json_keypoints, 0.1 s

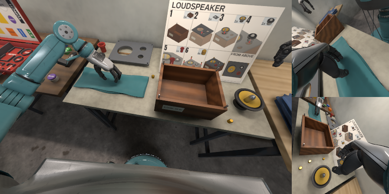R 441 -371 223, 0 0 -100, 78 63 0, 42, tips 15 18 124, 21 75 125, 4 75 125. L 522 205 32, 0 0 -100, 10 99 0, 42, tips 15 -18 124, 21 -75 125, 4 -75 125. Base. Camera 199 5 424, 51 4 -86, 8 -100 0
{"right": {"points": [441.1, -371.5, 342.8, 417.3, -391.0, 222.7, 465.7, -351.7, 222.9], "thumb": [14.8, 18.0, 124.5], "index": [21.1, 75.3, 125.4], "middle": [4.1, 75.4, 125.2]}, "left": {"points": [521.6, 205.6, 152.2, 524.9, 236.3, 32.1, 518.6, 174.6, 32.2], "thumb": [15.2, -18.3, 124.3], "index": [21.2, -75.2, 125.5], "middle": [4.1, -75.4, 125.2]}, "base": [0.0, 0.0, 0.000]}

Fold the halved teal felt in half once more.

{"right": {"points": [441.1, -371.6, 343.0, 417.3, -391.2, 222.9, 465.8, -351.7, 223.1], "thumb": [14.9, 18.1, 124.5], "index": [21.1, 75.3, 125.5], "middle": [4.1, 75.4, 125.1]}, "left": {"points": [521.6, 205.5, 140.2, 524.9, 236.3, 20.2, 518.6, 174.6, 20.2], "thumb": [15.3, -17.8, 124.3], "index": [21.2, -75.7, 125.5], "middle": [4.3, -75.9, 125.0]}, "base": [0.0, -0.1, 0.000]}
